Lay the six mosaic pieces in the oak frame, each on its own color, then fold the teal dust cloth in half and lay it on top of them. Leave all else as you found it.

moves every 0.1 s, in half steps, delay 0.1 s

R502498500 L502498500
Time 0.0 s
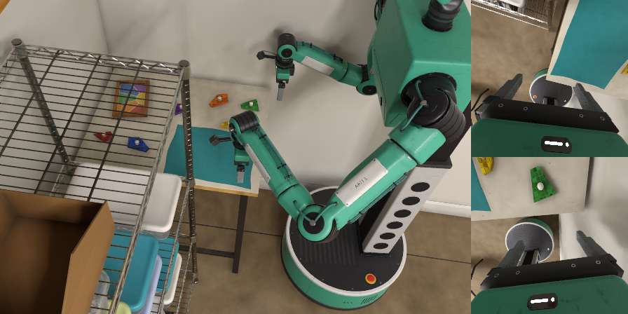C553 R562830581501600500504500600110e648809577 L520817475500600500504500600110e570772397

R506500498500498500500
R518510492500492500500e518500492
R538524483500482500500e544498481
R560534475500472502500e572494471
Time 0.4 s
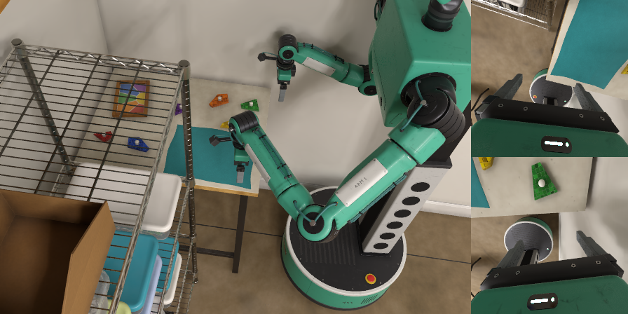C553 R564832580501600500500500600110e649809576 L520817475500600500504500600110e570772397

R576538471500466502500e587490465
R578536471500464502500e589486465
R568528477500468500500e576482469
R548516485500478500500e550486479
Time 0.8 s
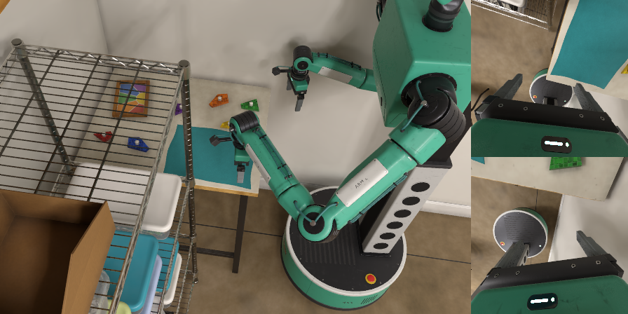C553 R580840574500600500473500596110e670806568 L520817475500600500504500600110e570772397

R524508492500490500500e524492488
hold
hold
hold
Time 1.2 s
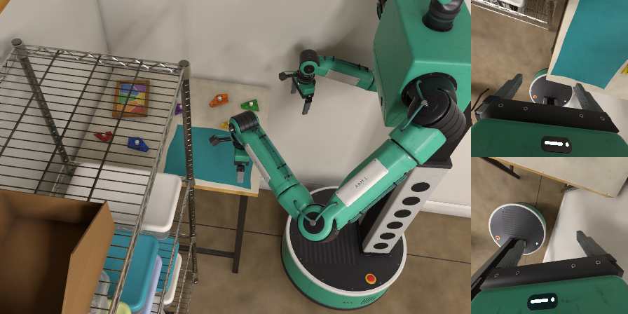C553 R583841573500600500469500595110e674804567 L520817475500600500504500600110e570772397

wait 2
R504498500
hold
R504498500
hold
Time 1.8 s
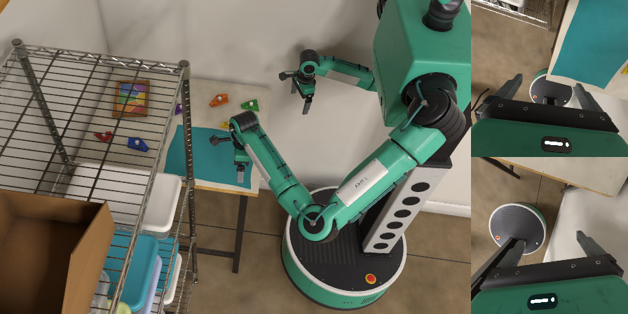C553 R583841573500600500469500595110e674804567 L520817475500600500504500600110e570772397

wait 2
B501500503
B502498510
B504496519
B506495529
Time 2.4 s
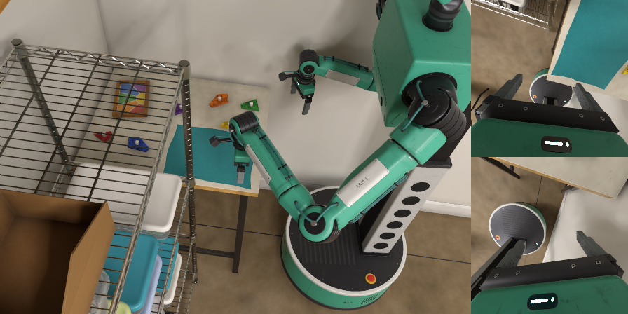C553 R582841572500600500468500595110e673804567 L520817474500600500503500600110e571772396

B509493539
B511491549
B513490557
B514490564
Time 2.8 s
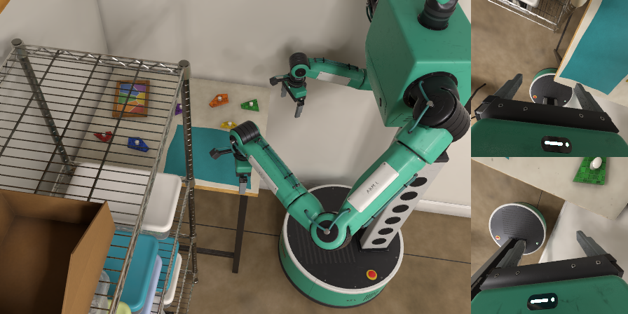C553 R570841565500600500456500590110e658804573 L520817460500600500490500600110e583772388

B515488570
R502498500 B516487575
B518487581
B519487583
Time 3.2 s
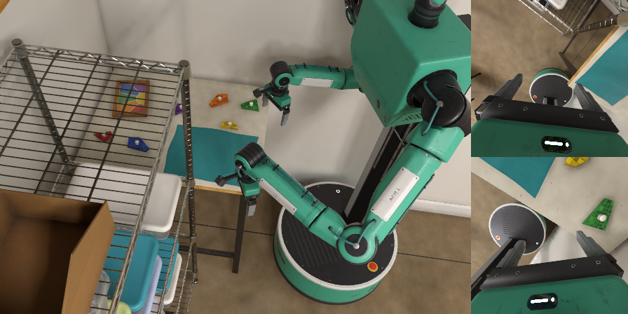C553 R554841553500600500441500581110e642804576 L524817441500600500473500596110e597772382

B519486584
B519485585
B519486584
B518486582
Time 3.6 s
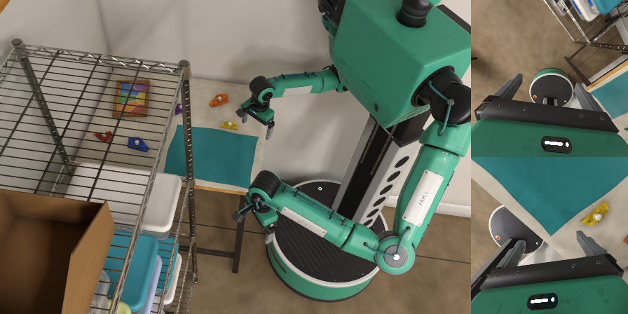C553 R536841533500600500423500564110e616804576 L534817416500600500451500587110e619772377

B518487579
B517488574
B515489568
B513489562
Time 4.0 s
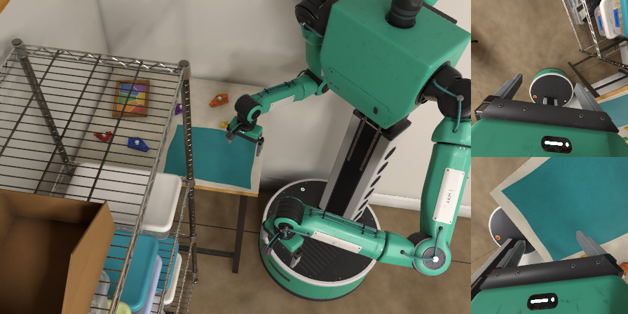C553 R525841510500600500411500545110e593804570 L549817396500600500432500573110e641772377

B512490554
B510492545
B508494537
B506496527
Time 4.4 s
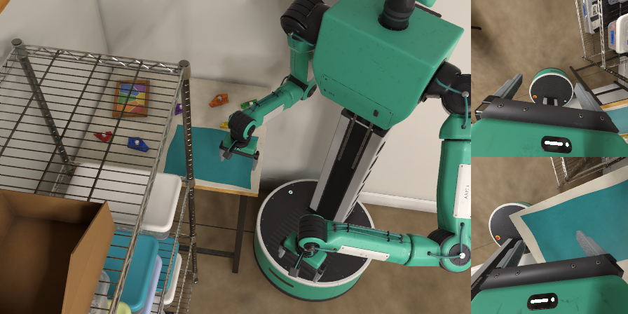C553 R519841491500600500404500529110e575804562 L563817384500600500420500561110e658772381

B504497516
hold
hold
hold
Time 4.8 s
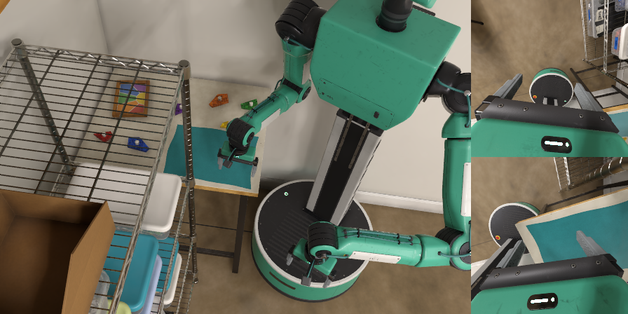C553 R519841486500600500403500525110e572804560 L567817381500600500418500557110e660772381

hold
hold
R492500512500504500500
R484500528500508500490
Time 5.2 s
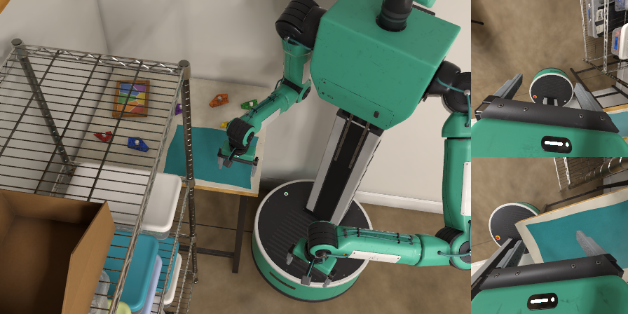C553 R519841487500600500403500525110e573804560 L567817381500600500418500557110e660772381

R469498554500514500500
R453498577500520500491
R441500595500526500500
R436502605500530500490
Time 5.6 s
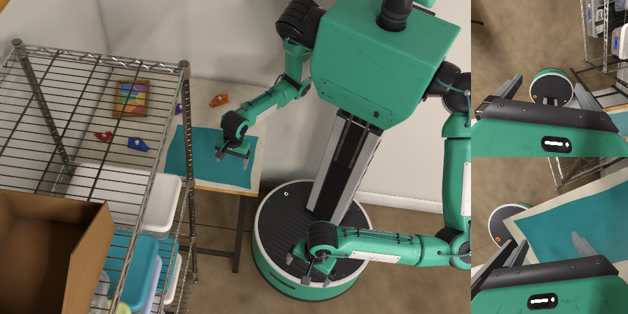C553 R511841499501600500407500536091e573802567 L567817381500600500418500557110e660772381

R434502609500530500500e502488530
R432500609500530502491
R434500607502530502500
R434500607502532502491
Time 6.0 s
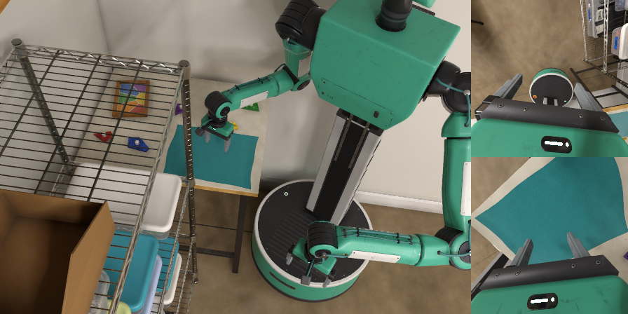C553 R497841521500600500417501556072e573799573 L567817381500600500418500557110e660772381

R434500609500532500500
R434500609500530500490
R434500607502530500500e470496512
R434500607502530500491e466498509
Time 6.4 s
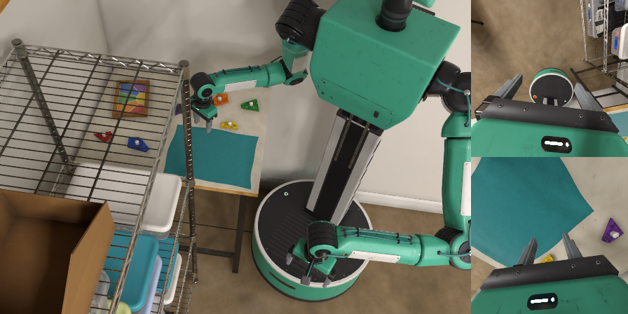C553 R483841544501600500431501573053e568798577 L567817381500600500418500557110e660772381

R434500607500530502500
R436502605500530502493
R441512597502528502500
R449522581502524500500
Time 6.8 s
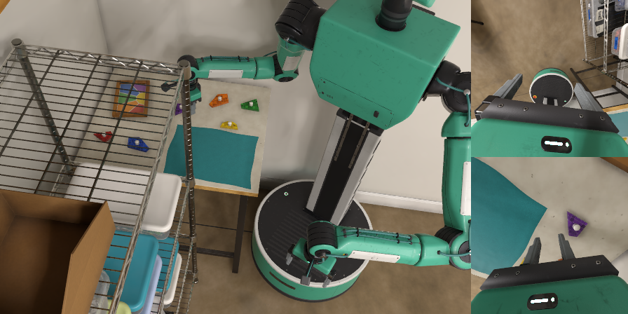C553 R469842565500600499449501586037e559797580 L567817381500600500418500557110e660772381

R471530550502514500500
R488528522
R500518504500502502500
hold
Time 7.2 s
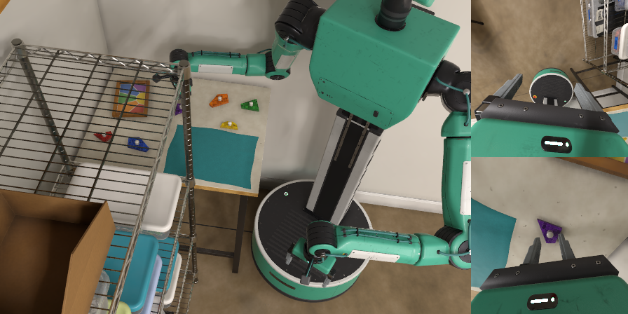C553 R463848575501600500457500590037e556797580 L567817381500600500418500557110e660772381

hold
hold
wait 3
R502498498
hold
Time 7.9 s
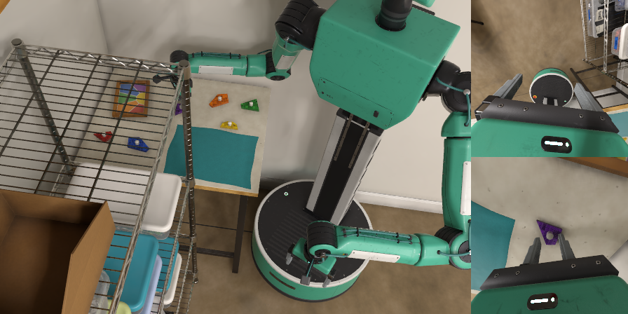C553 R463848574500600500457500590037e556797580 L567817381500600500418500557110e660772381

hold
hold
R502502502
R502506504500500500493
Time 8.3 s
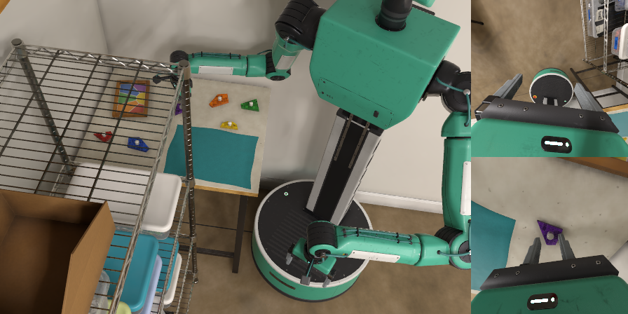C553 R463848574500600500457500590037e556797580 L567817381500600500418500557110e660772381

R500518504
R500526502500500500488
R502526500
R504516500
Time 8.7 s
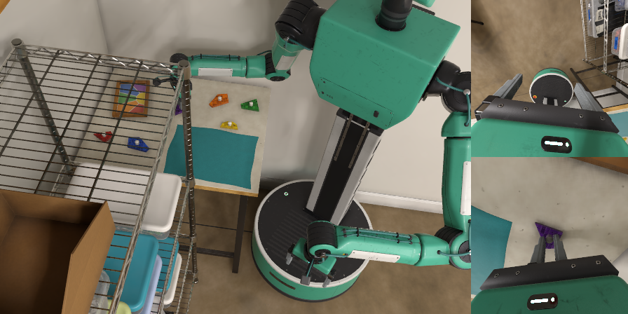C553 R463853574500600500457500590018e556797579 L567817381500600500418500557110e660772381

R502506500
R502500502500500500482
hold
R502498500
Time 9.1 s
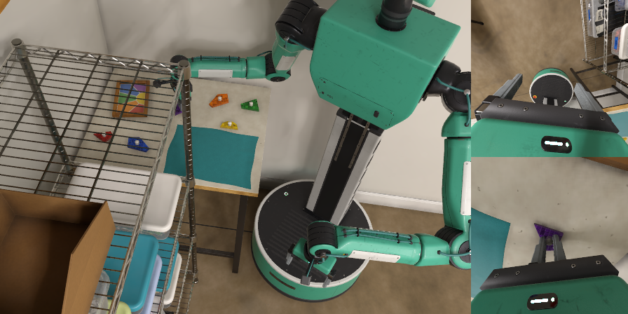C553 R463854574500600500457500590015e556797579 L567817381500600500418500557110e660772381

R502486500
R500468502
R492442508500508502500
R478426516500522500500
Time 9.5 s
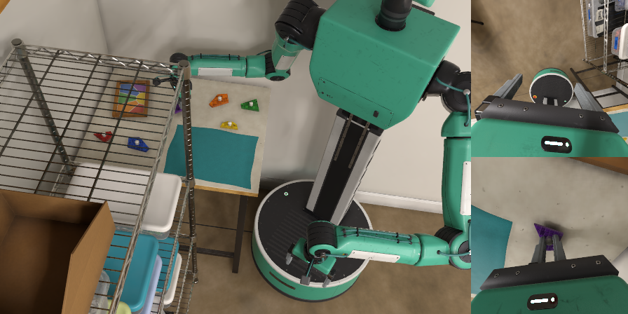C553 R462848575500600500459500591016e555797580 L567817381500600500418500557110e660772381

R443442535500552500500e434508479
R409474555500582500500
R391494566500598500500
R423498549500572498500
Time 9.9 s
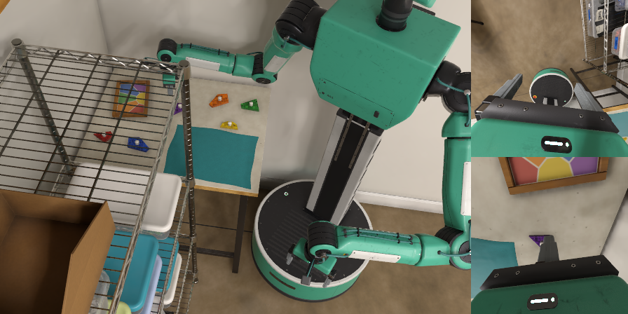C553 R446841585500600500508500600000e537798574 L567817381500600500418500557110e660772381

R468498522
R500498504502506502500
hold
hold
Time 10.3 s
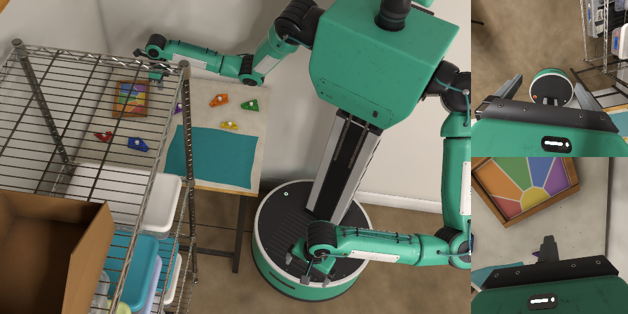C553 R442841587500600500523500597000e533797572 L567817381500600500418500557110e660772381

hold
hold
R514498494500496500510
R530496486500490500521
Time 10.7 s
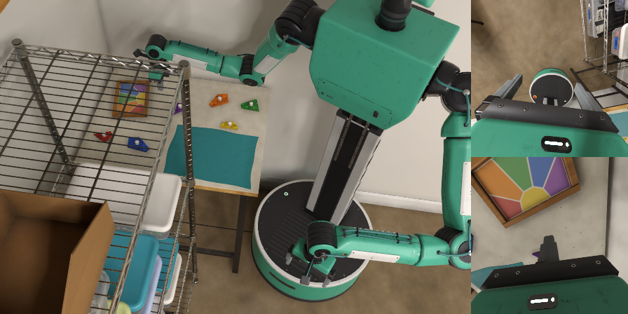C553 R442841587500600500522500598006e533797572 L567817381500600500418500557110e660772381

R554496471500482500500
R571500459500474500514
R579512453500470500500
R571524459500472500500
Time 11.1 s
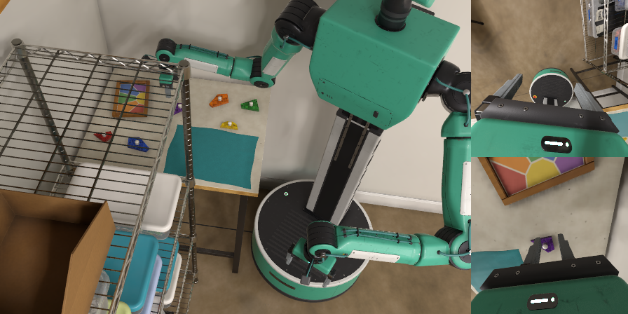C553 R455842579500600501505499600035e547800572 L567817381500600500418500557110e660772381

R548530473498482500500
R522528488498492500500
R506518498
hold
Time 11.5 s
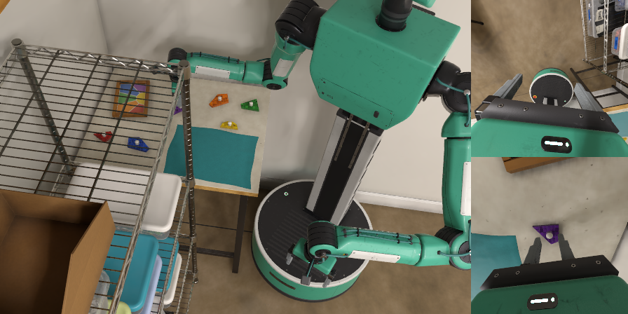C553 R461847576500600500496500600035e554801572 L567817381500600500418500557110e660772381

hold
R502496500
hold
hold
R502504500
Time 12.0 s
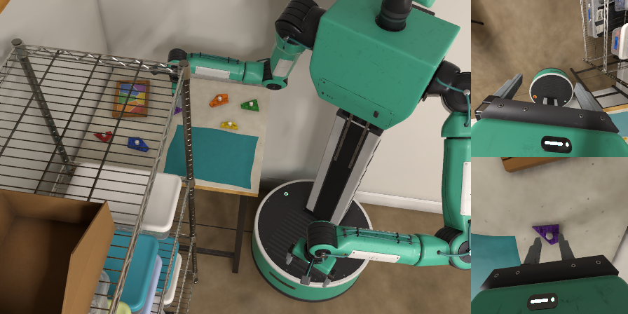C553 R461847576500600500497500600035e554801572 L567817381500600500418500557110e660772381

R504512500500500500495
R504524500
R502530500500500500486
R502526500
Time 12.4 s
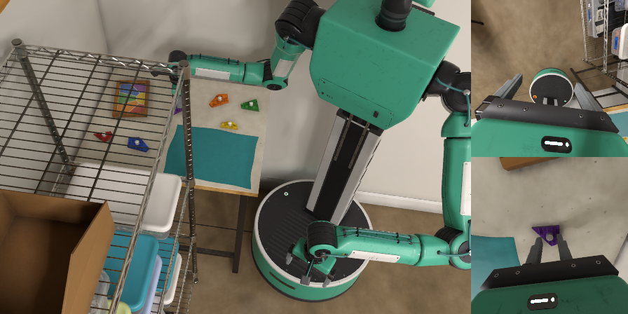C553 R461851575500600500497500600021e554801571 L567817381500600500418500557110e660772381

R502516500
hold
R502500500500500500482
hold
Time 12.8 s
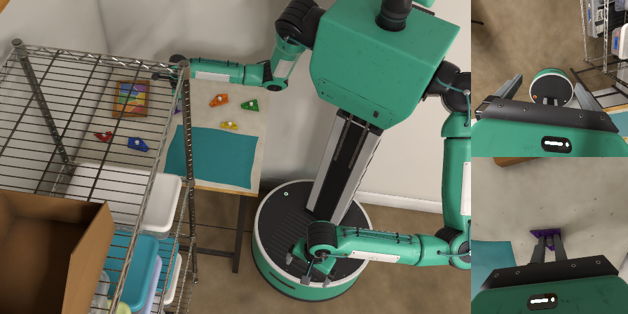C553 R461854575500600500497500600018e554802571 L567817381500600500418500557110e660772381

R502498500
R502486500
R502468502
R494442506500508500500
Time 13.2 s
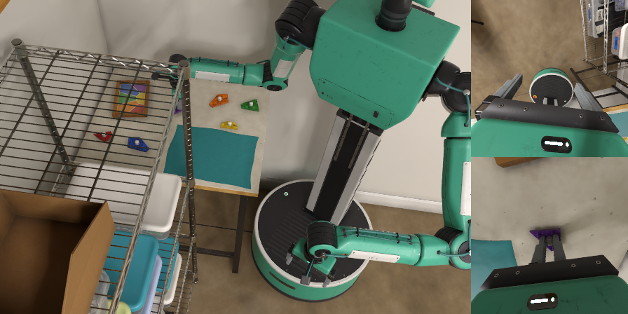C553 R461852575500600500497500600015e554802571 L567817381500600500418500557110e660772381

R480426514500522500500
R445442535500554500500
R413472555500584500500
R395492564500600500500
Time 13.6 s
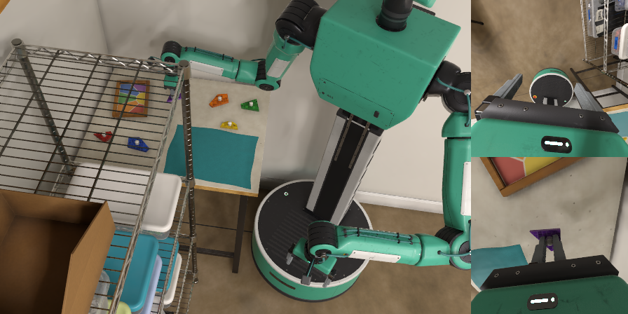C553 R451841582500600500532500595015e541801568 L567817381500600500418500557110e660772381

R391498566502604500500
R391498568502606500500
R395498566502604500500
R407512557502594502500
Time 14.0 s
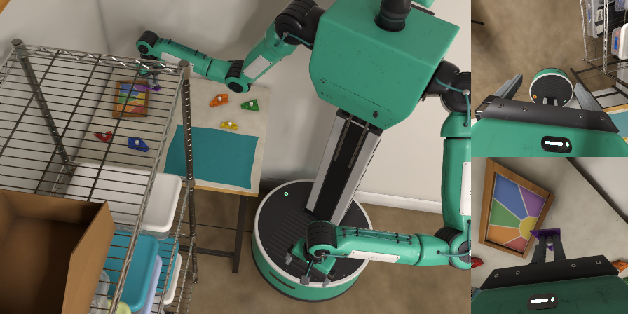C553 R428841595501600499588499548015e514794562 L567817381500600500418500557110e660772381

R423528547502576502500
R456534529502544502500
R482528514502520502500
R500518504
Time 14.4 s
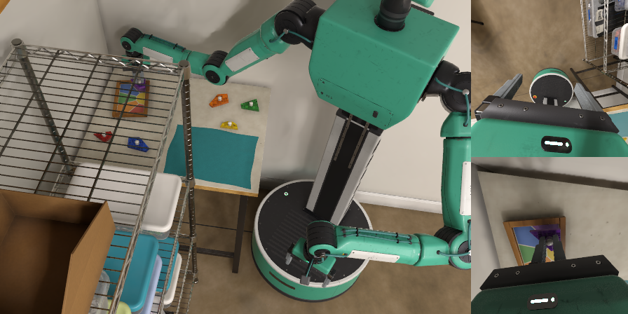C553 R417848602501600500599499513015e501786562 L567817381500600500418500557110e660772381

hold
hold
hold
R502500500500498500500
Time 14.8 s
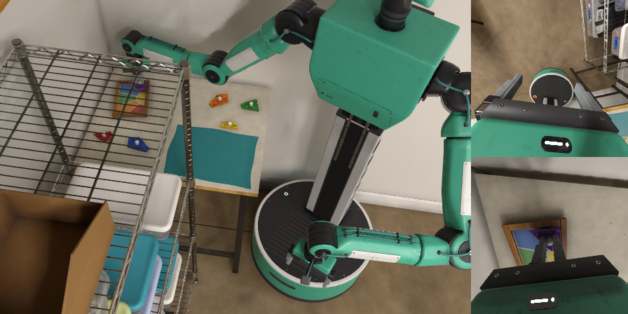C553 R417848602500600500599499513015e501786562 L567817381500600500418500557110e660772381

R502502502
R504508502
R504512500 L504498500
R504512500
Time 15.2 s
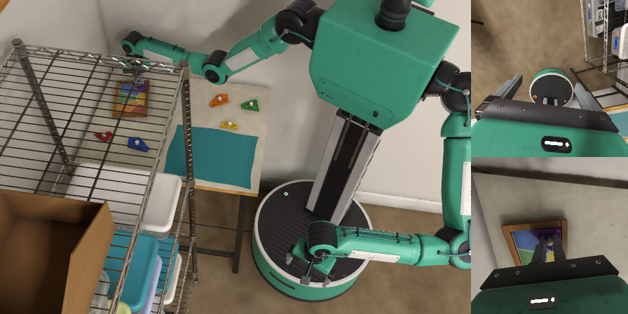C553 R417850602500600500599499513015e500785562 L567817381500600500418500557110e660772381

R502506500
hold
R502498500500500502512
hold
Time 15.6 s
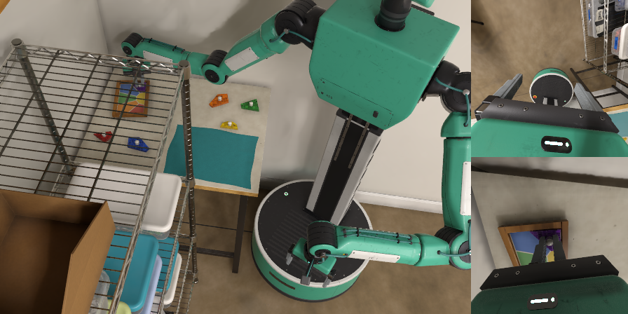C553 R417852602500600500599499513015e500785562 L567817381500600500418500557110e661772381

hold
hold
R502496500
R502482500
R502466496500498500500
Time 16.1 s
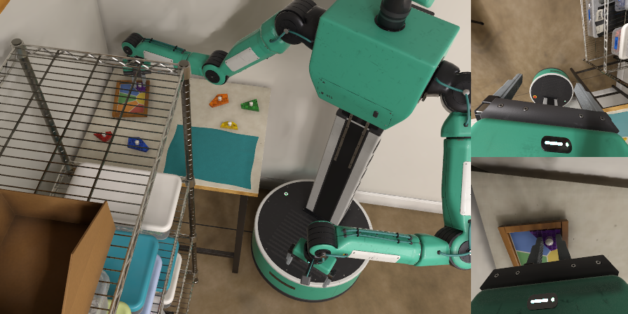C553 R417851602500600500599500513027e501786562 L567817381500600500418500557110e661772381

R494446478500492500500
R483438454500482500503
R469454420500470500500
R460482393500460500500
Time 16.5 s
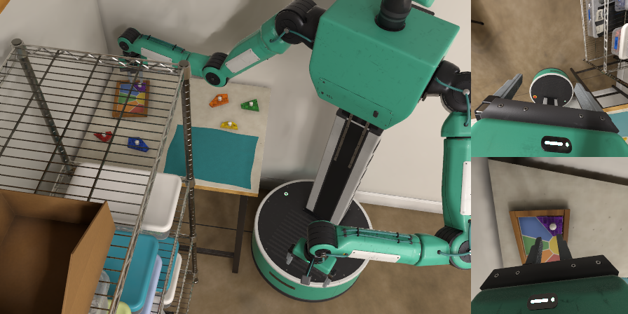C553 R414841596500600501598500522030e501786560 L567817381500600500418500557110e661772381

R454496377498454500500
R452498375498454500503
R454496377498454500500
R454496379500454500500
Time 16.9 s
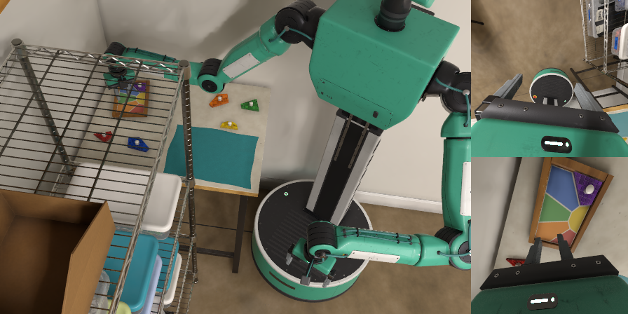C553 R403840567500600500583500555033e494785549 L567817381500600500418500557110e660772381

R454496377500454500500
R454498379498456502503
R458506389498460502500
R465516407498464502500
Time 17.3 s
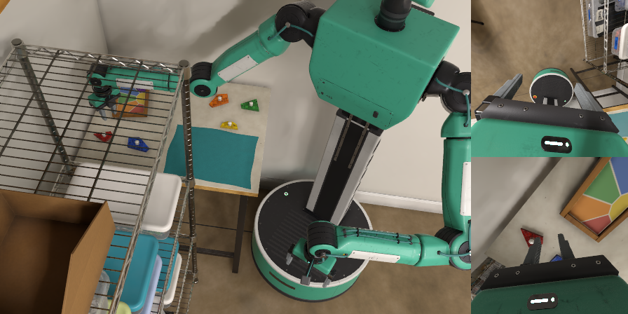C553 R393841543500600501562499579036e486779538 L567817381500600500418500557110e661772381

R479524442498478500500
R494528476498490500500
R502518494
R504504500500500502500
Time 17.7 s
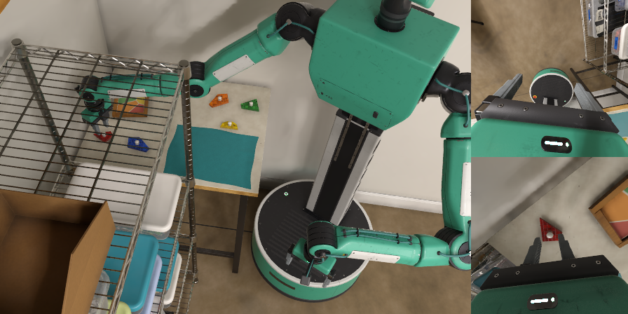C553 R390847535501600500553500585036e482774534 L567817381500600500418500557110e661772381

R502496500
hold
hold
R504506502
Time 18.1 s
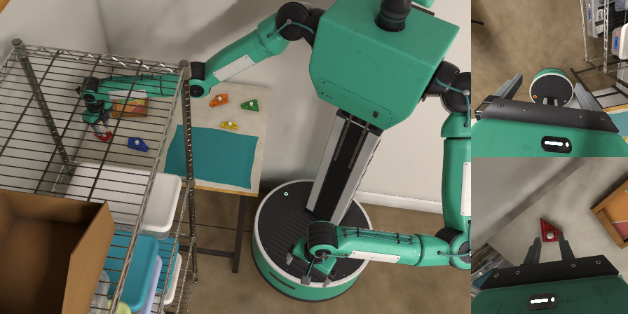C553 R390847535500600500553500585036e482775534 L567817381500600500418500557110e661772381

R506516502500500500494
R506524502
R504528500500500500483
R502524500
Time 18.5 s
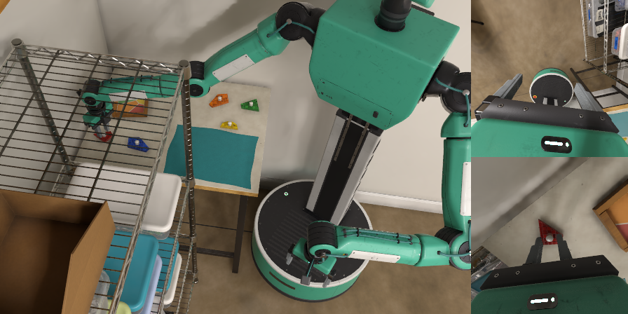C553 R390852535500600500553500585018e481773534 L567817381500600500418500557110e661772381

R502516500
hold
R504500500500500502482
hold
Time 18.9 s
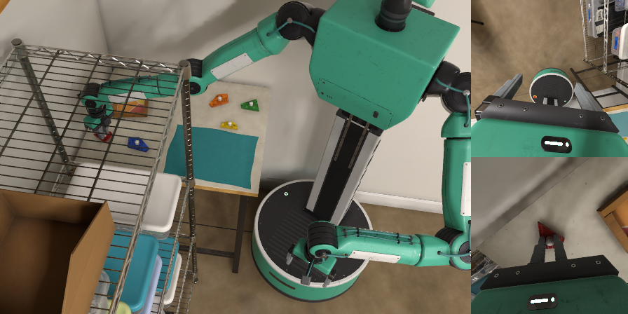C553 R390854535500600500553500585016e479771534 L567817381500600500418500557110e661772381

R504498500
R504488500
R504472500
R506444504500498500500
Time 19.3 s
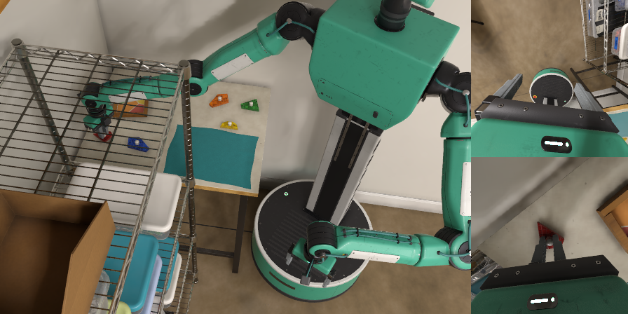C553 R390852535500600500553500585015e481774534 L567817381500600500418500557110e661772381

R514428514500494500500
R537438541500478500500
R559462569500460500500
R573482591500448500500
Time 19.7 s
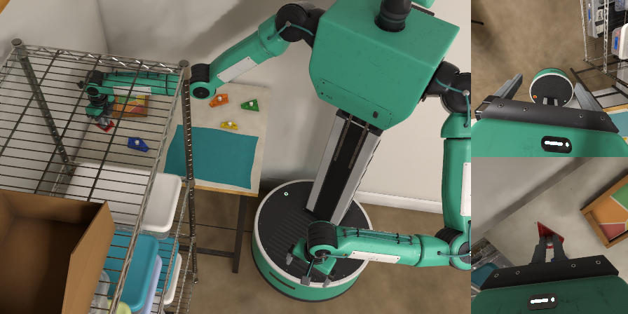C553 R396841542499600500540500592015e490783541 L567817381500600500418500557110e661772381

R577494597500444498500
R580500599500444498500
R575502595500446498500
R565516579500454500500
